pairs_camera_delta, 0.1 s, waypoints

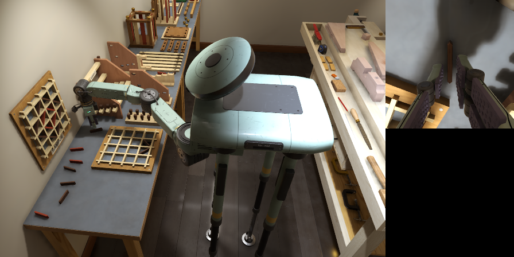R -560 -26 1621, 1 74 67, -33 -63 70, 17. Base. Camera 1133, -1 -74 -68

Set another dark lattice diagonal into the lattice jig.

position x=+2 y=+20 z=+20 rotation rx=+0.1 ry=+0.2 rz=+0.3 | base forward=+1 left=-1 turn_left=+0.0
